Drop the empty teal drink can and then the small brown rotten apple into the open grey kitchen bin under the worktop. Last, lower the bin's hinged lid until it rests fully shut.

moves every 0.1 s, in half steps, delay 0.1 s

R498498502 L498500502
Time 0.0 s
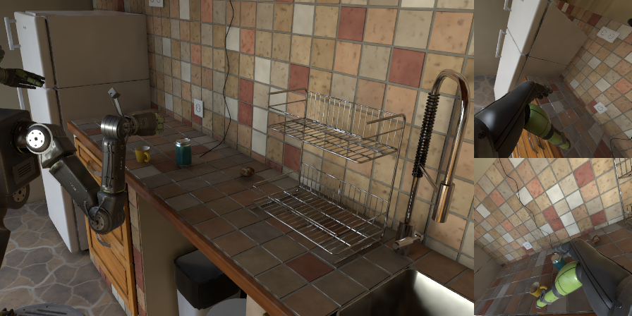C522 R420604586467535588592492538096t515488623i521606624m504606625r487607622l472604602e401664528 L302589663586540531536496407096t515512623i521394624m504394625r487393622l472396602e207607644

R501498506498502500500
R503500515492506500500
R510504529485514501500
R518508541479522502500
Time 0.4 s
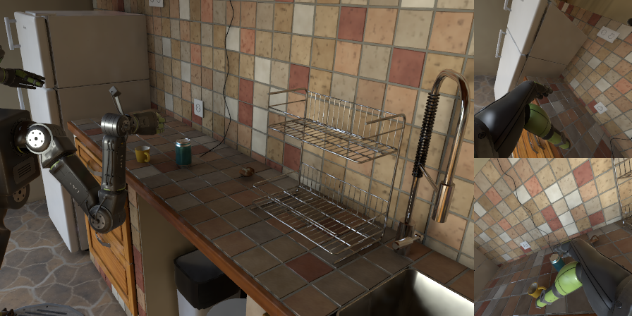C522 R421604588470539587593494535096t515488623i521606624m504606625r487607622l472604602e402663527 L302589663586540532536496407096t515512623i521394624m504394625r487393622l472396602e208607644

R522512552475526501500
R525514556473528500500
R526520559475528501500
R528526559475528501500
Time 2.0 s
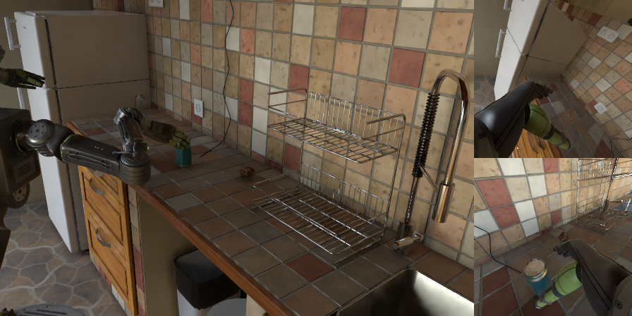C522 R442634626530571564594490467096t515488623i521606624m504606625r487607622l472604602e425624534 L302589663586540531536496407096t515512623i521394624m504394625r487393622l472396602e207607644

L498498500
hold
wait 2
R496494499
hold
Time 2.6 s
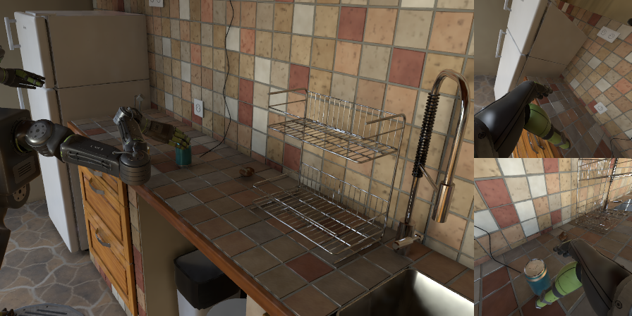C522 R442634626530571564594491467096t515488623i521606624m504606625r487607622l472604602e425624534 L302589663586540532536496407096t515512623i521394624m504394625r487393622l472396602e207607644

hold
R498500502
R504508511
R510520522t500504501i500496501m500496500r500496500l500497502
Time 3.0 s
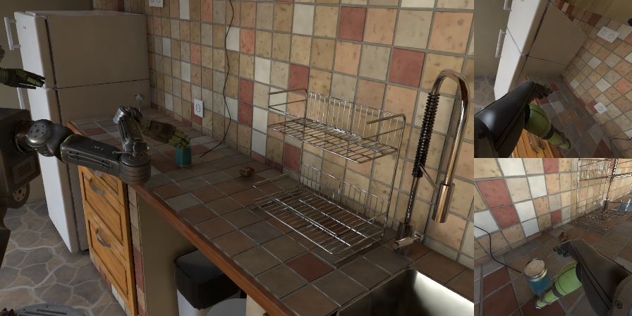C522 R442634626530571564594491467096t515488623i521606624m504606625r487607622l472604602e426623535 L302589663586540531536496407096t515512623i521394624m504394625r487393622l472396602e207607644

R515536536i500498501m500499500
R519548543i500497501m500496500
R518548539m500498500r500499500
R517540528t500506500i500494500m500495500r500495500l500496502
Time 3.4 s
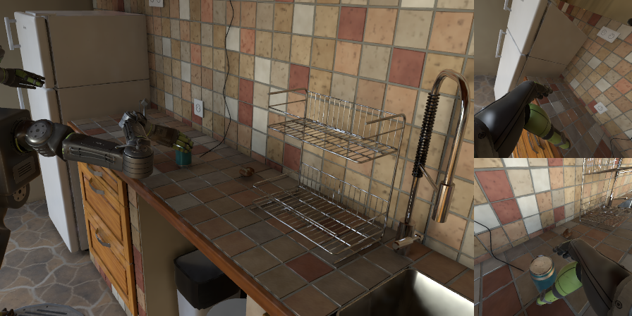C522 R446643634530571564594490467096t515492624i521603625m504603625r488603622l472601604e428618540 L302589663586540532536496407096t515512623i521394624m504394625r487393622l472396602e207607644

R511526517i500496500m500495500e503496515
R504516509t500505500i500496499m500495500r500495500
R499506504t500505500i500496500m500495500r500495500l500498501
R498500500t500506500i500495500m500495500r500495500
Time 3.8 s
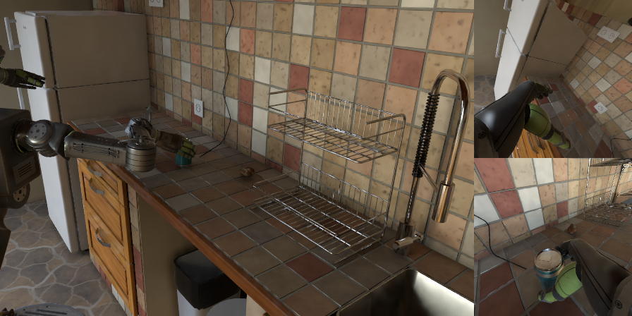C522 R448649638530571564594491467083t515498624i521596625m504597625r488597622l472598606e428617542 L302589663586540531536496407096t515512623i521394624m504394625r487393622l472396602e207607644

Rt500506500i500494500m500495500r500495500l501498501
Rt500506500i500495500m500495500r500495500l501497501
Rt500505500i500495500m500495500r500495500l500496502
Rt500505500i500495500m500495500r500495500l500497501
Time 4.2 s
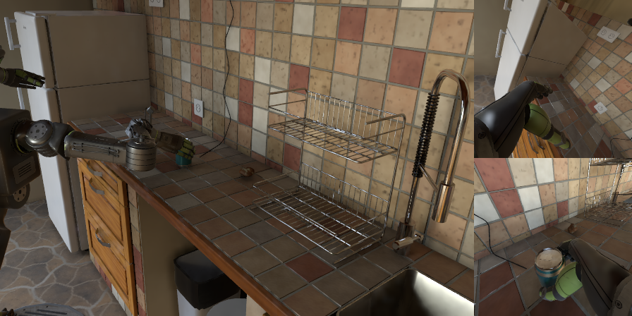C522 R448649638530571564594491467069t515506624i521589625m504591625r488590622l473594607e428617542 L302589663586540531536496407096t515512623i521394624m504394625r487393622l472396602e207607644

Rt500505500i500495500m500495500r500495500l500492502
Rt500505500i500495500m500495500r500495500l500492501
Rt500499500i501500500m500495500r500495500l500493501
Rt500501500i500499500m499500500r500496500l500496500
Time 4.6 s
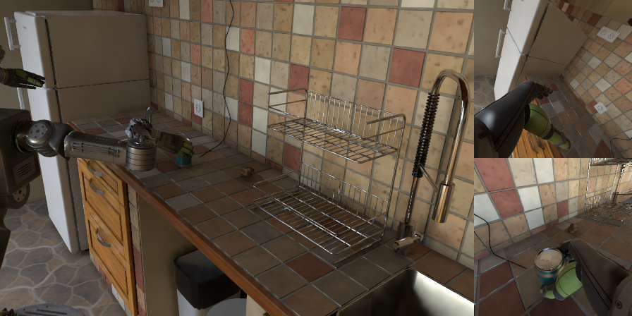C522 R448649638530571564594491467062t515509624i521586625m504586625r488585622l472586609e428617542 L302589663586540531536496407096t515512623i521394624m504394625r487393622l472396602e207607644

Rt500506500i500497500r500497500
Rt500512500i499495500m500499500
R498494498t500513500i500494500m501497500
R499478494i500493500
